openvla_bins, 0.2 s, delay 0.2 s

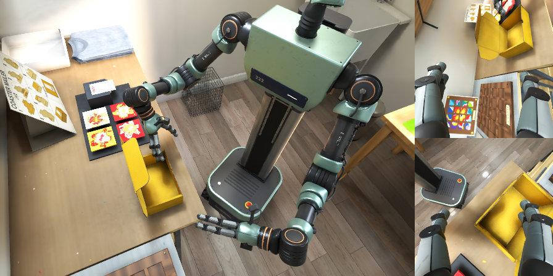R -161 29 1044, 39 75 53, -35 66 -67, 126, tips 0 -73 146, 12 72 147, -12 72 147. L 11 249 764, -90 -13 42, 37 31 88, 126, tips 0 75 145, 12 -74 147, -12 -74 146. Base. Camera 1028, 7 -57 -82

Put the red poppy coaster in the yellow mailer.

96 110 146 136 86 123 233 128 134 130 128 124 129 128 123 129 128 128 128 128 128 128 254 128 128 128 128 128 128 128 128 128 128 128 128
